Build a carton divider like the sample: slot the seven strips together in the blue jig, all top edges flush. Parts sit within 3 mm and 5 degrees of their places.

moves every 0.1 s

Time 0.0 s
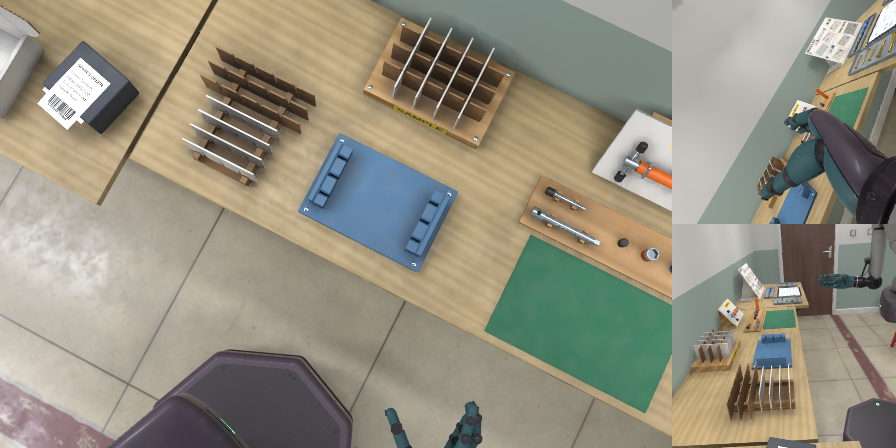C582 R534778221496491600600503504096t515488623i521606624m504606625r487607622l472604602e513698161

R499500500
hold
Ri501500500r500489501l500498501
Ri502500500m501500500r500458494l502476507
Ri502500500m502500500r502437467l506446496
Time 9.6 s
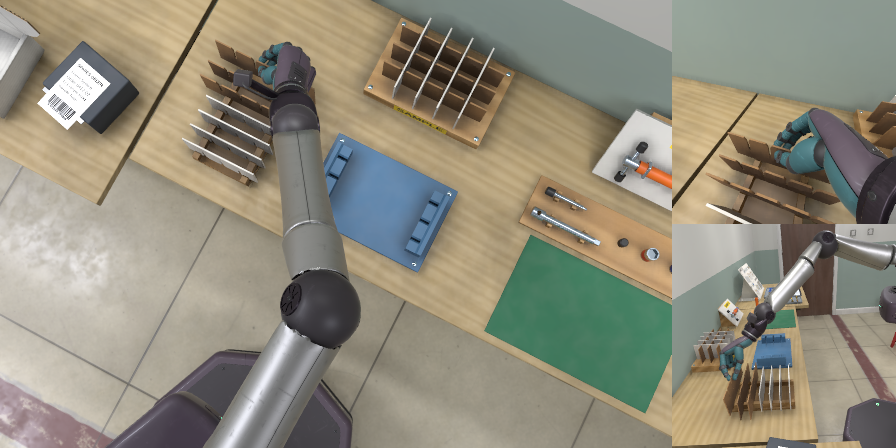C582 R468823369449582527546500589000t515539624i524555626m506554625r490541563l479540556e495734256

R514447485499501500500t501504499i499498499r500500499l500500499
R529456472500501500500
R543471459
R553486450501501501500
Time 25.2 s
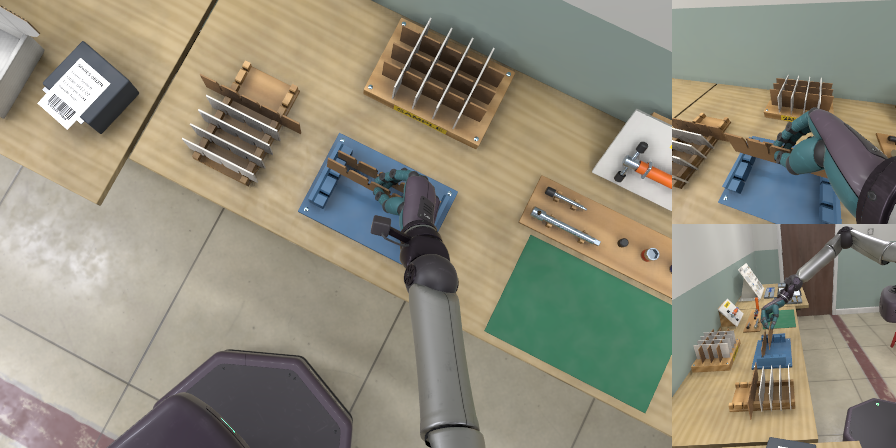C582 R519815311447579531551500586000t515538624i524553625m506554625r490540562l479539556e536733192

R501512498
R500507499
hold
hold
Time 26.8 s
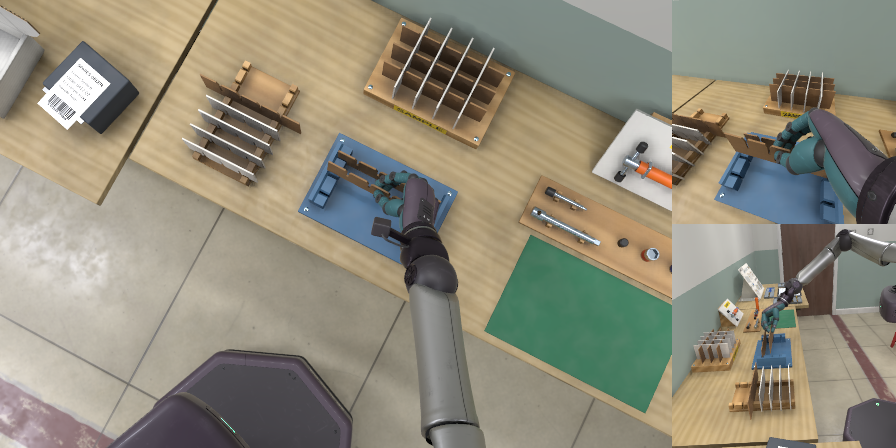C582 R519818311447579530550500587000t515538624i524553625m506554625r490540562l479539556e537736192

R500507499
R501507499
R501506499
R502505498
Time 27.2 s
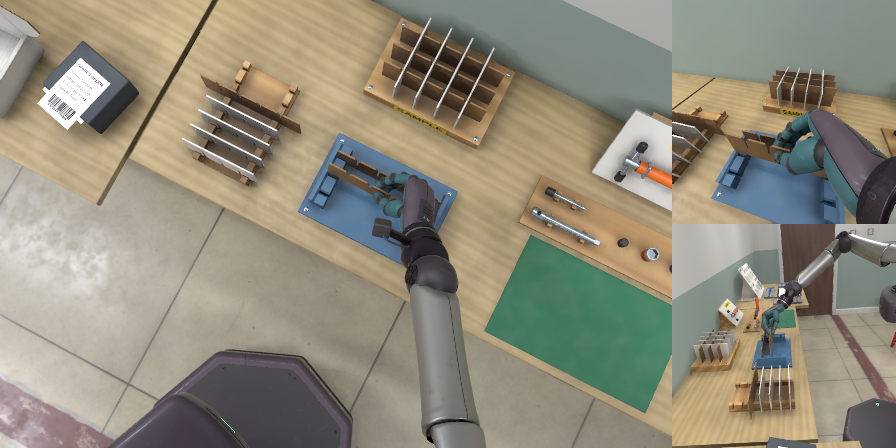C582 R519821311447579530550501587000t515538624i524553625m506554625r490540562l479539556e537738193

hold
R501501498
hold
R500500499
R500500499
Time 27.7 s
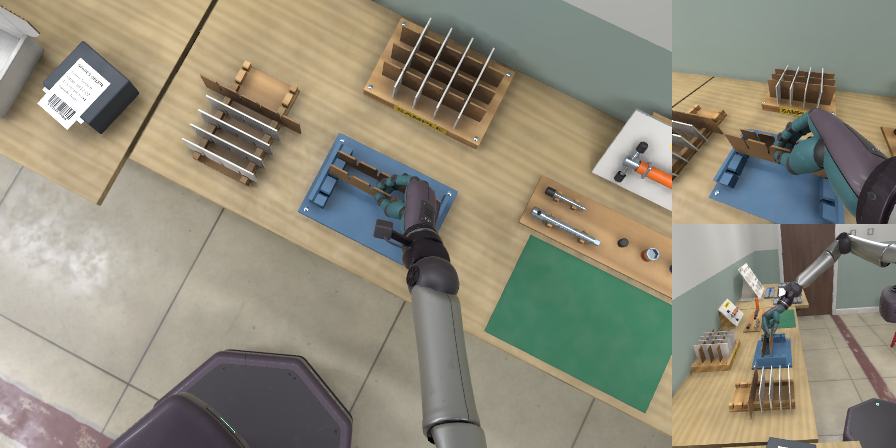C582 R520822310447579530550500587000t515538624i524553625m506554625r490540562l479539556e538739192

hold
hold
R499500499500499500500
R499501499500499499500
R499502499499499498500
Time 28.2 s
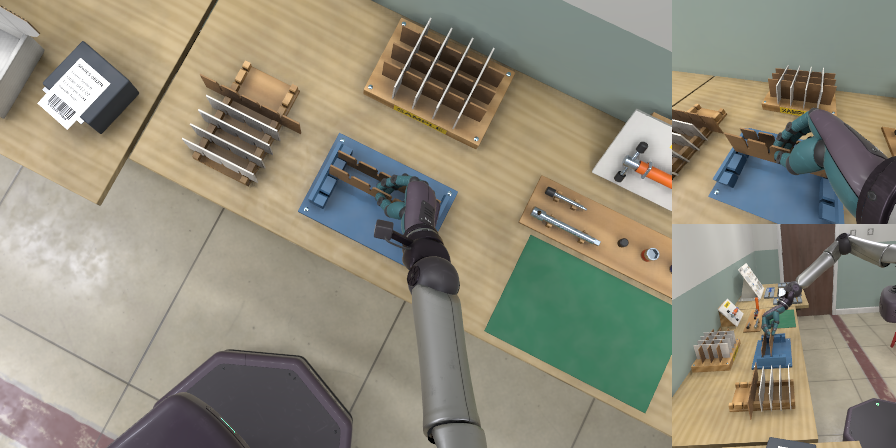C582 R520822310447580529549500587000t515538624i524553625m506554625r490540562l479539556e538740192

R498502499
R498502500499500497500
R498503500499500497500
R498503500499500497500
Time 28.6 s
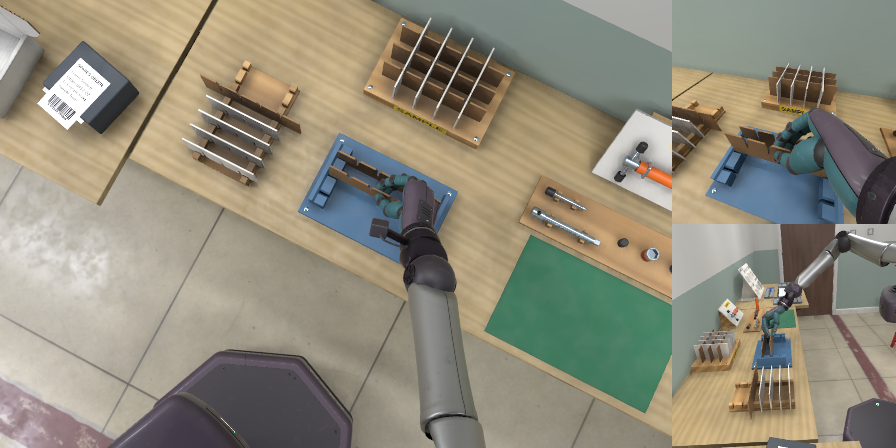C582 R520824310450582528549500587000t515538624i524553625m506554625r490540562l479539556e537737195

R498502500499500498500
hold
hold
hold
R499503499499500500500
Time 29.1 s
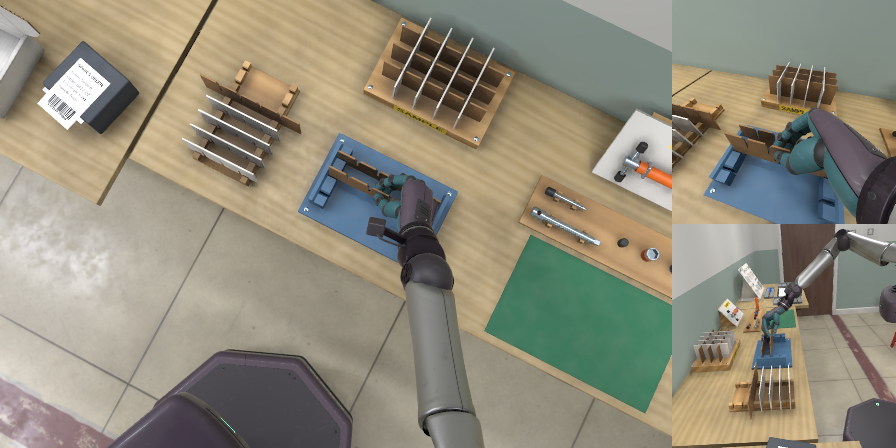C582 R519824310451583528549500587000t515538624i524553625m506554625r490540562l479539556e536735196

R499507499
R499511499499500499500
R499513499
R499512499
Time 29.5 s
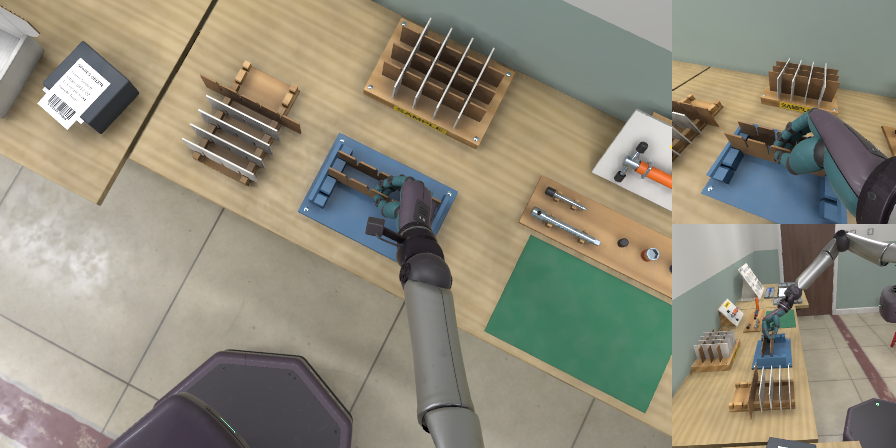C582 R519827310451583527549501587000t515538624i524553625m506554625r490540562l479539556e536736198

R500509499
R500506499
hold
hold
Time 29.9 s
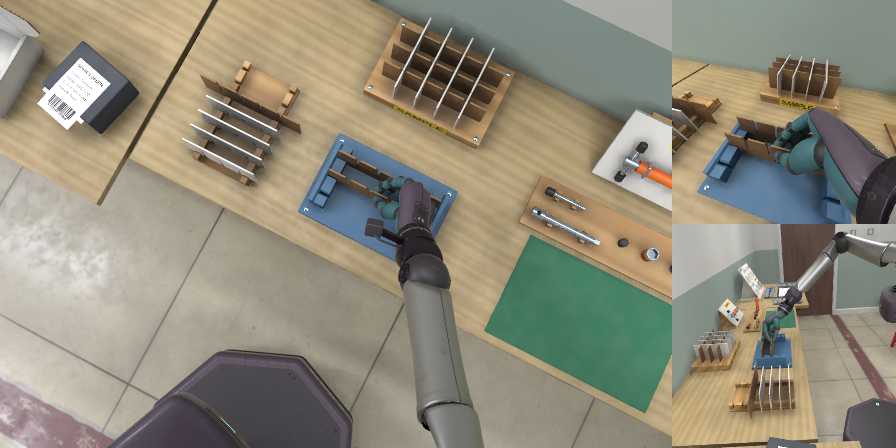C582 R519830310451583527549501587000t515538624i524553625m506554625r490540562l479539556e536738199

hold
R500501499500500501500
R501502499501500503500
R502502499502499504500
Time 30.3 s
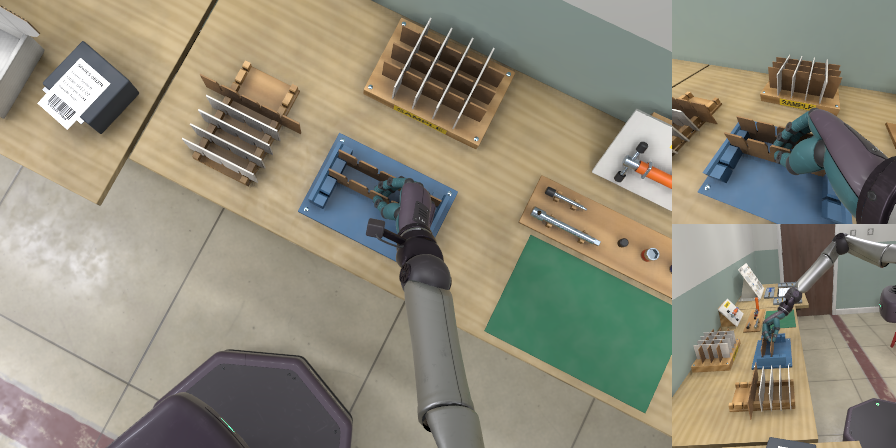C582 R519830310450582527549501587000t515538624i524553625m506554625r490540562l479539556e537739198

R503503499502499505500
hold
R503503499501500503500
hold
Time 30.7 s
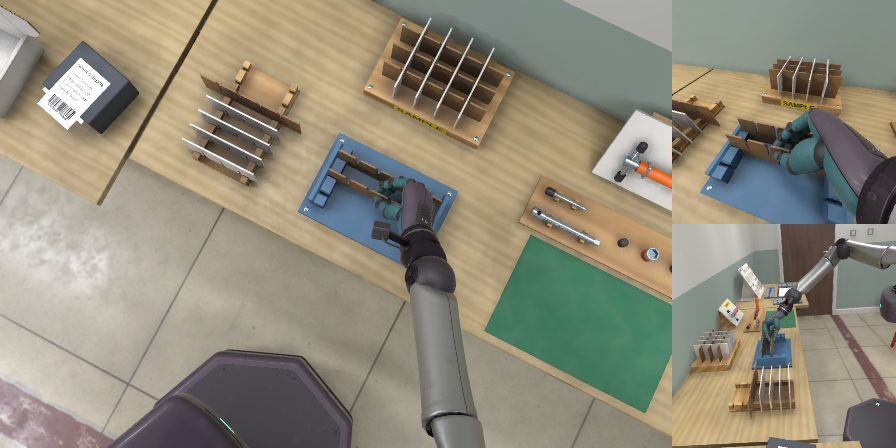C582 R519830311447580528548500588000t515538624i524553625m506553624r490540561l479539556e538746194

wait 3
Rt500501500i500499500
Rt500499500i500501500m500501500
Rt500497500i500504500m500504500
Rt500495500i500506500m500506500
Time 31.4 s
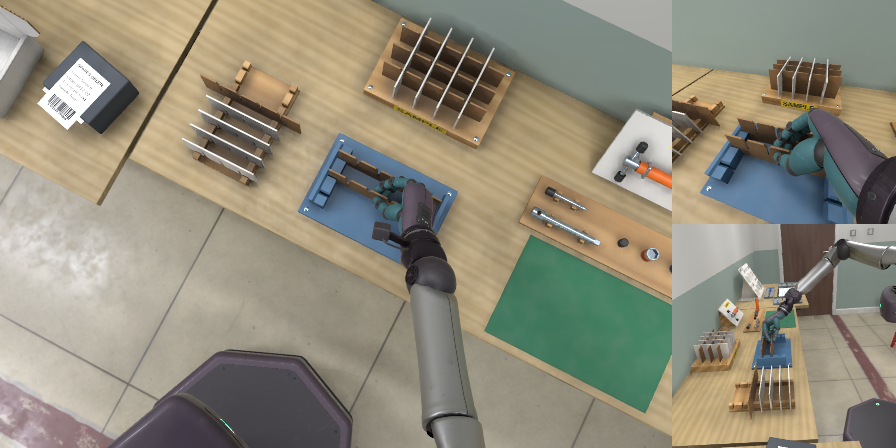C582 R520830311447580528548500588003t515536625i524554625m506552624r490540561l479539556e539746194

Rt500495500i500506501m500509501r500500502l500500502
Rt500498500m500511502r500500503
Ri500503500m500512502r500499504
Rm499513503r500499505l500500502
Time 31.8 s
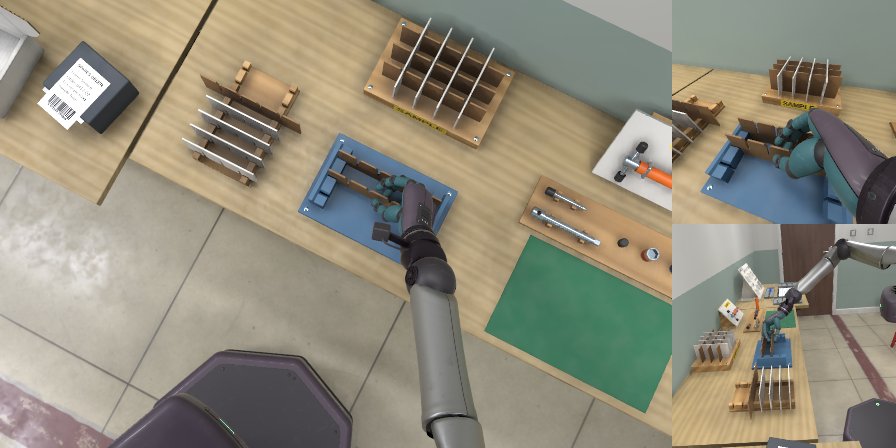C582 R519830310447580528548500588011t515532625i524560625m506555623r490540563l479539558e539746194

Rm499513504r500500505
R503503500m499514504r500500505
R503496500m499514504r500501505
R502485501m499514503r500501506
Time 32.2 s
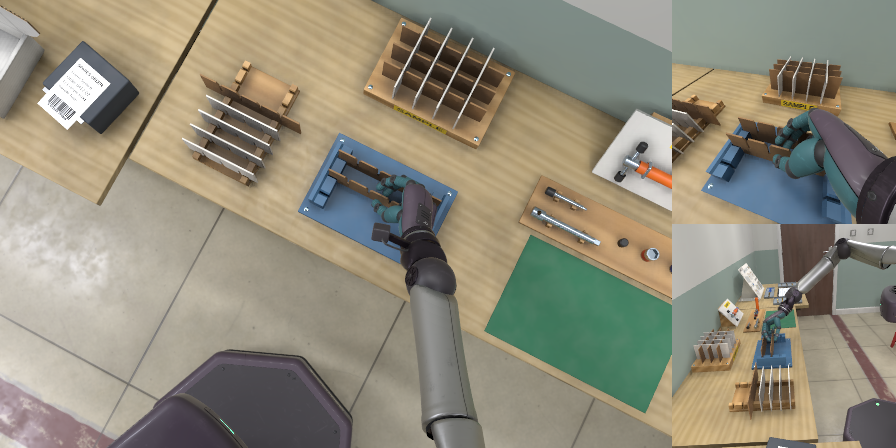C582 R519829310447580528548501588013t515532625i524561625m506560624r490540567l478539559e539746194

R495469507m499514503
R484456515m500512503r500500499
R463459528r500500498
R447472538499499499500m501494499
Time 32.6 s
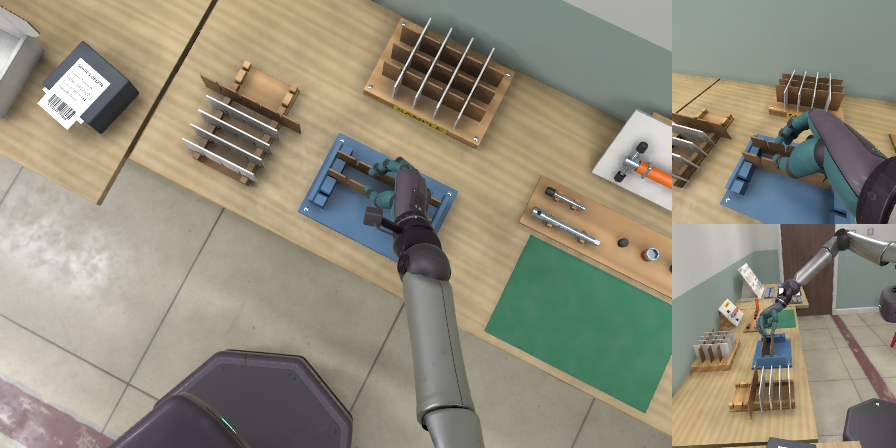C582 R513817316447580528548501588020t515532625i524561625m506572628r490540568l478539559e536735197

R436486546m501490498r500500498
R432493550499499498500m500491498
R432497550
R432498550500500498500
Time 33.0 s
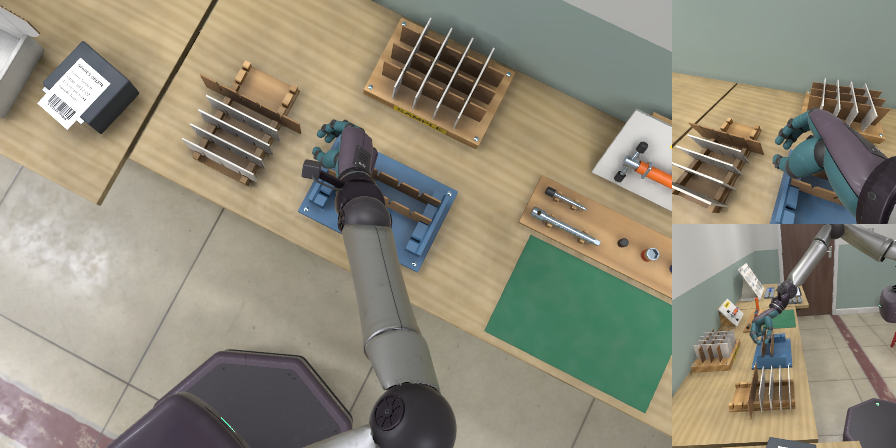C582 R491815333447581526547502588014t515532625i524561625m506562625r490540566l478539559e521720222

R433498550500500497500m500499500
R433499549
R437503546
R445508540501500498500
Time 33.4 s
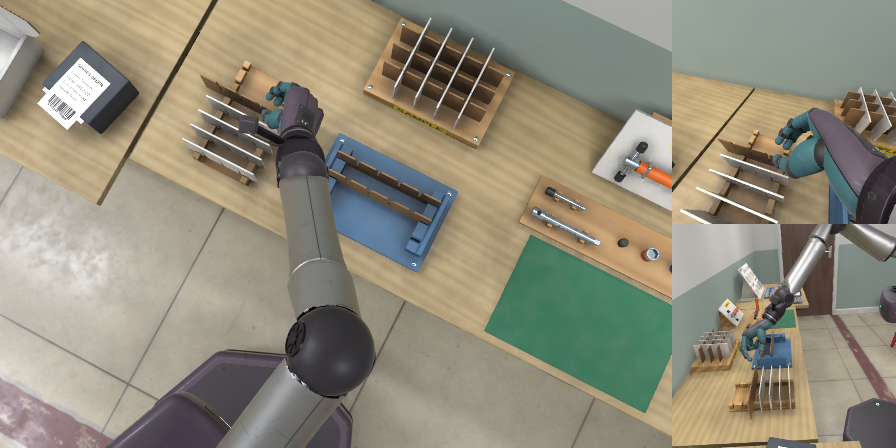C582 R469816349449582526547501588014t515532625i524561625m506561625r490540566l478539559e498715244

R460514528
R476517516
R489515507500500499500
R496510501
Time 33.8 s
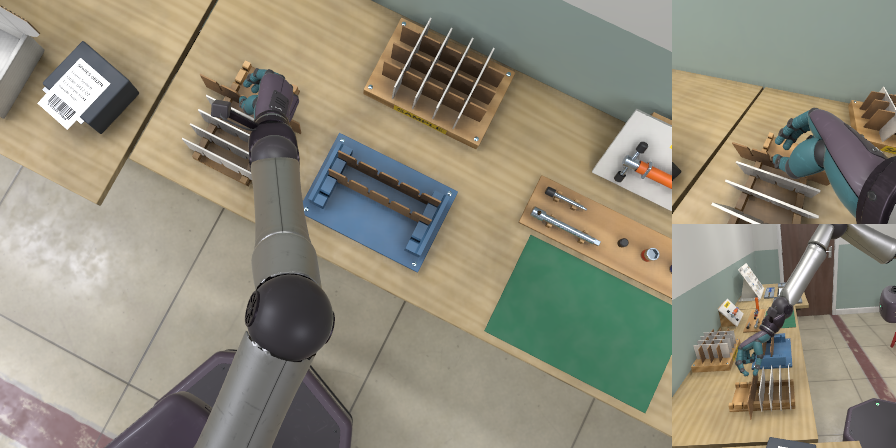C582 R460821356450583526547500588014t515532625i524561625m506561625r490540566l478539559e487719253

R499504500
hold
hold
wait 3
R501499498
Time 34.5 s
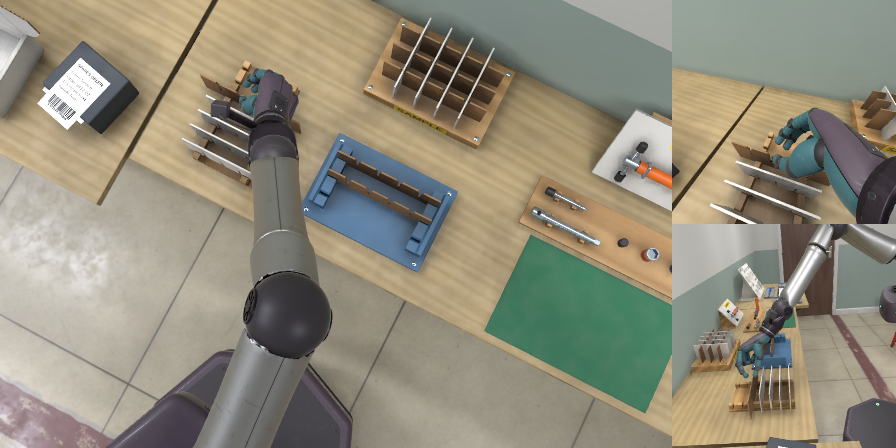C582 R460822356450583526547500589014t515532625i524561625m506561625r490540566l478539559e486719254

R501499497
hold
hold
hold
R500505499
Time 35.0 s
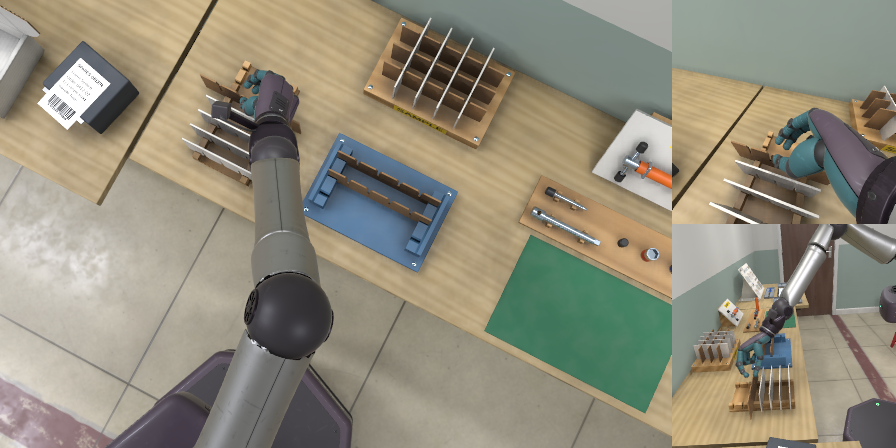C582 R461822355450583526547500589014t515532625i524561625m506561625r490540566l478539559e486719254

R500510499
R500515499
R499515499
R499514499
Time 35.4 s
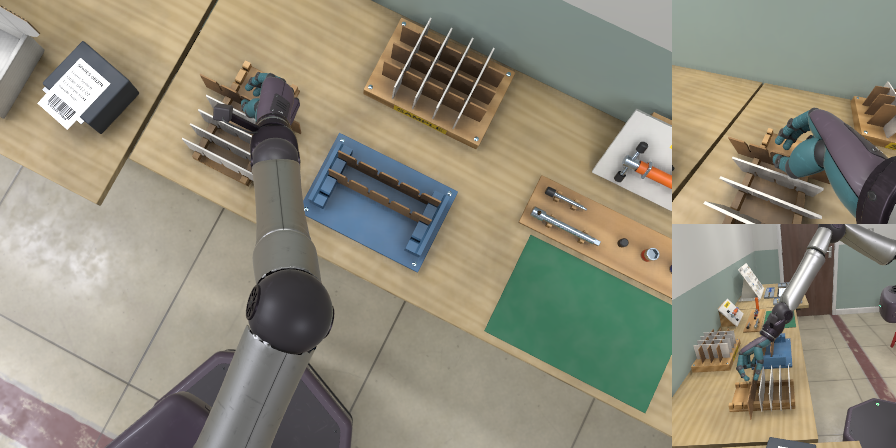C582 R461826355450583526546500589014t515532625i524561625m506561625r490540566l478539559e486722255

R500512499
R500508499
hold
hold
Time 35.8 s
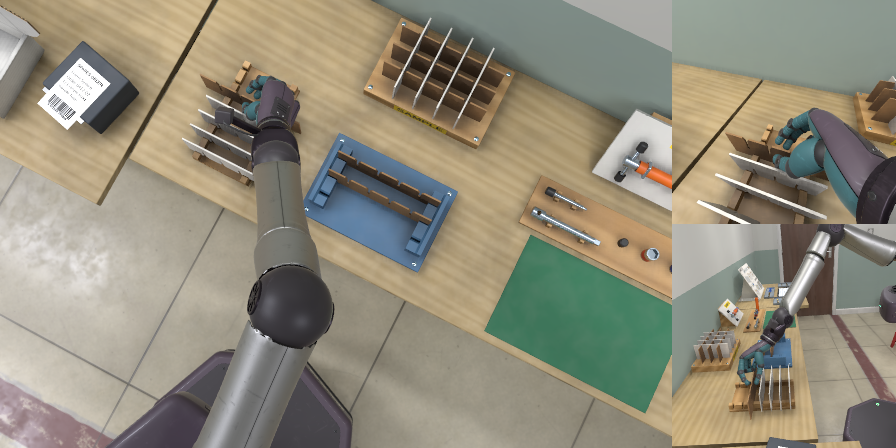C582 R460830356450583526546500589014t515532625i524561625m506561625r490540566l478539559e486725256

hold
Rt500506500i500496500m500495500
hold
Rt500506500i500495500m500495500
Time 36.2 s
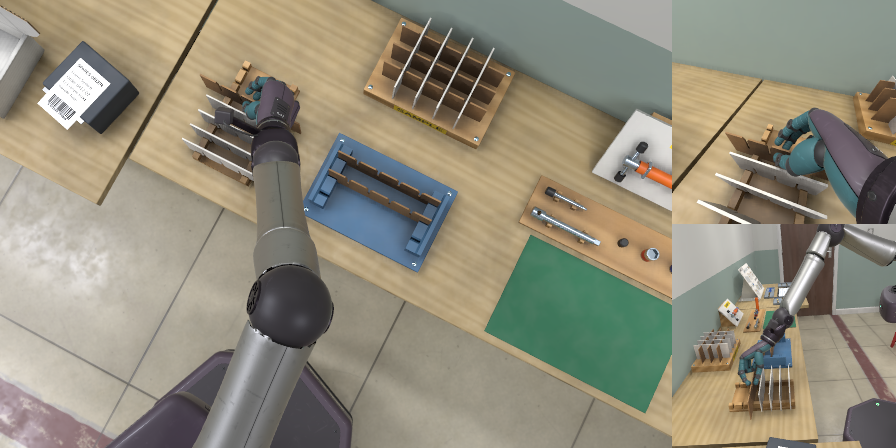C582 R460830356450583526547500589007t515536625i524558625m506558626r490540566l478539559e486725256

Rt500506500i500495500m500495500
Rt500501499i500495500m500495500
Ri500495500m500495500
R500498499t500507498i499499499m500498498
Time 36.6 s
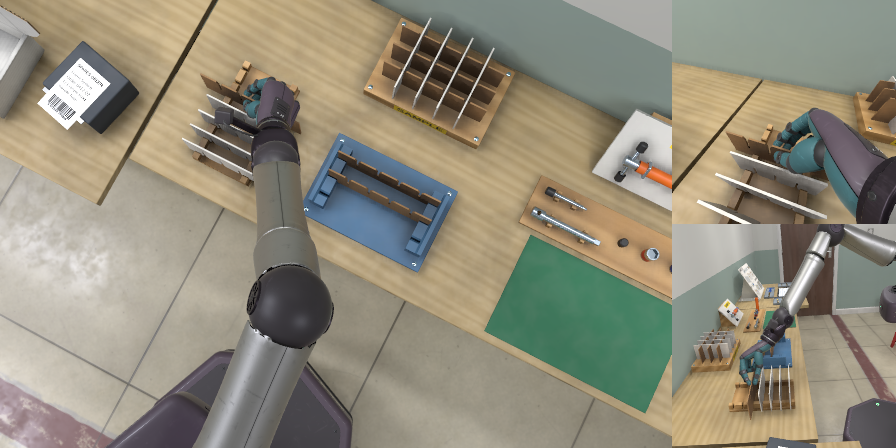C582 R460830355450583526546500589001t515537625i524553626m506553626r490540566l478539559e486725256

R500493499r500500498l501500499
R500485499m500500499r500500497l501500498
R500472498l500500497
R501461497t501504499m500497499r500500498
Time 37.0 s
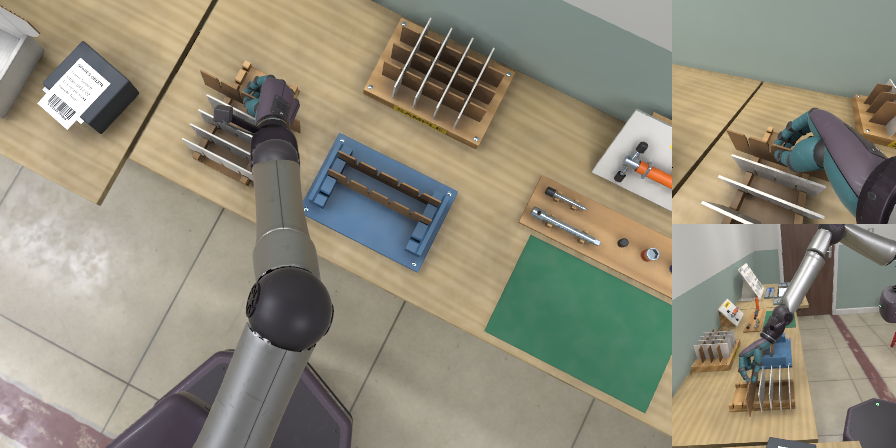C582 R460828356450583526547500589000t515540625i524555625m506555626r490540564l479539558e486722255

R507450492
R514447484500499501500
R530457470501500501500
R543473457i500497499r500501499
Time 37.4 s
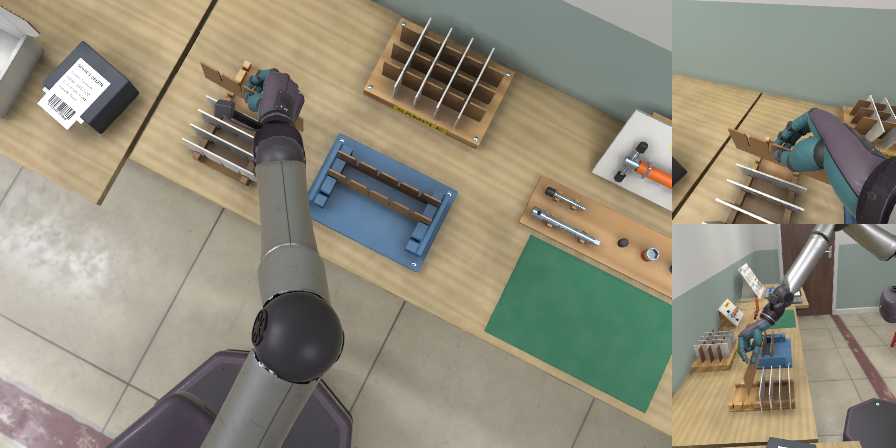C582 R465810351450582526547500588000t515540625i524556625m506554626r490540563l478539556e491711246

R552487448501501501500
R555495444
R555498443501500502500
R555500443501500502500
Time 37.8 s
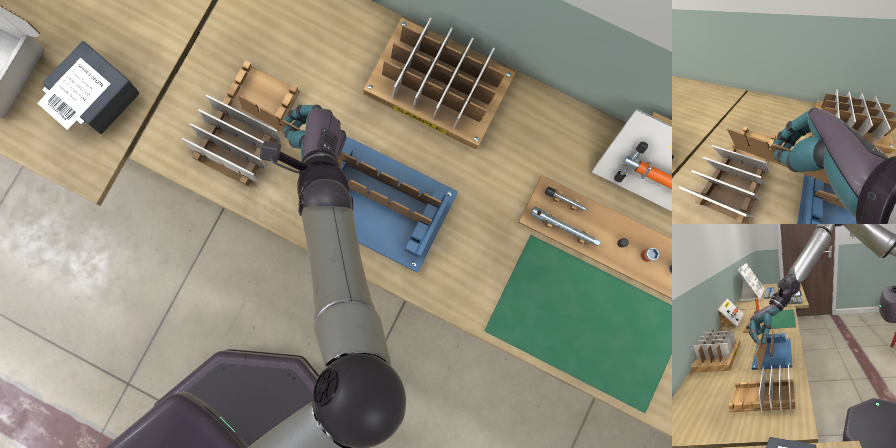C582 R481807336450582528548500588000t515540625i524555625m506554626r490541562l478539556e509709228

R556500443502501502500
R556500444
R554502445501501502500e547535421
R550505449e541543423
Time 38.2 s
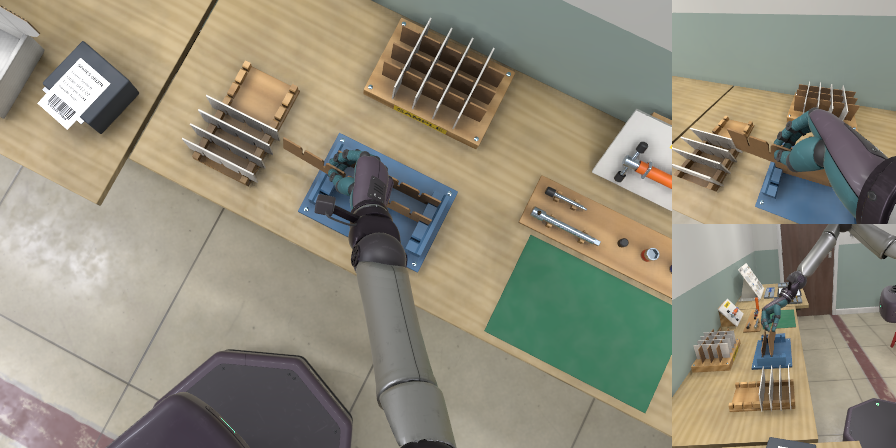C582 R502808315449580530549499587000t515540625i524555625m506554626r490541562l478539556e526716204

R542513457501501501500e532545436
R532519468e523541454
R519522480e514531475
R509520491e509523490
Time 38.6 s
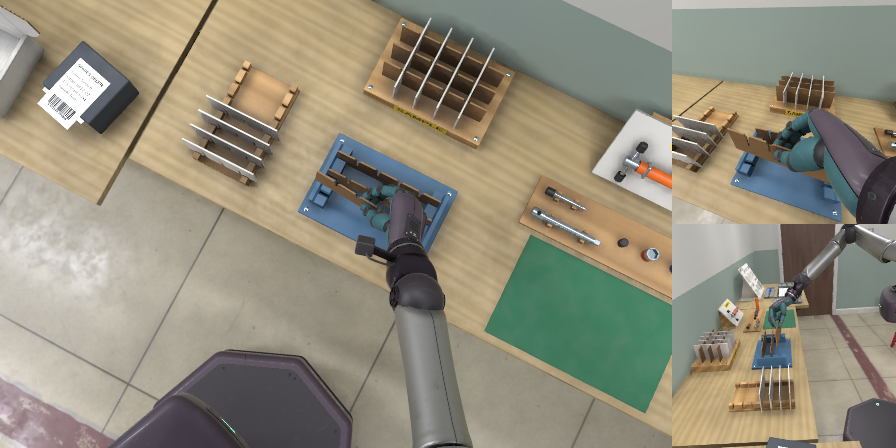C582 R514813303448580531549499587000t515540625i524555625m506554626r490541562l478539556e535729186

R502515496e505515498
R500510499e503509501
Re501503502
hold
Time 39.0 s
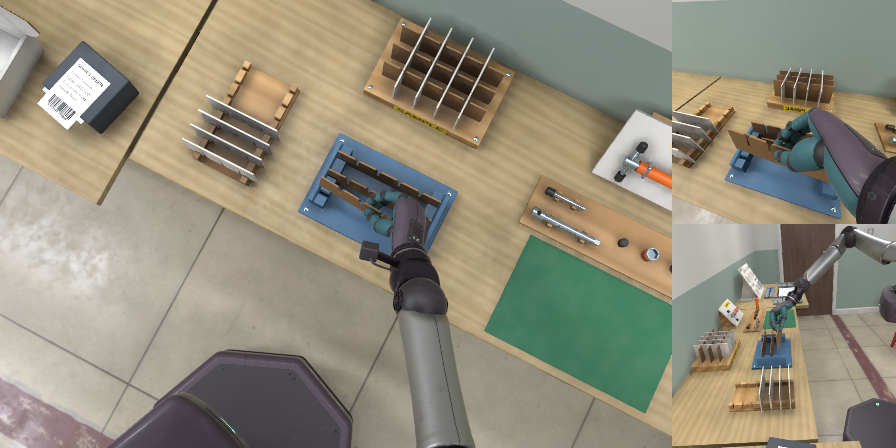C582 R515818302448580531549499587000t515540625i524555625m506554626r490541562l478539556e536733186

hold
hold
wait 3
R498500500
hold
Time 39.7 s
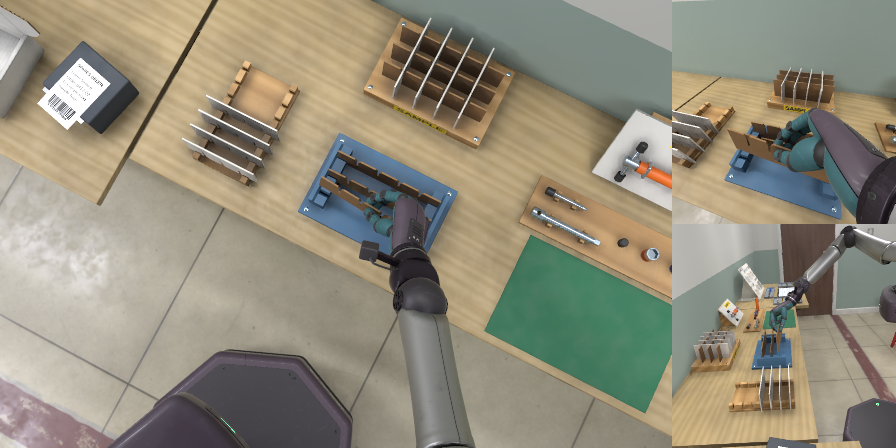C582 R515818302448580531549499587000t515540625i524555625m506554626r490541562l478539556e536732186

hold
hold
R500499499
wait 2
R499499499501499500500
R499500499501497499500e503510495
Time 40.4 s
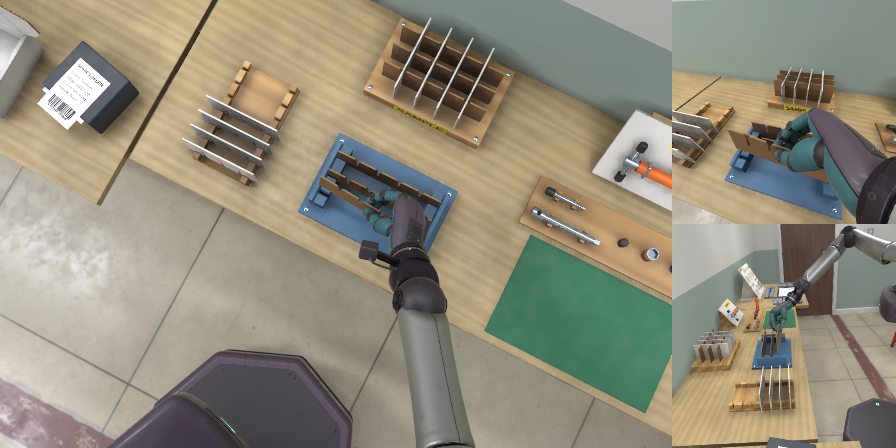C582 R515818303448580531549499587000t515540625i524555625m506554626r490541562l478539556e536733186

R499500498501496499500e504514493
R499500498501495498500
R499500498501496499500
R499500499501497499500
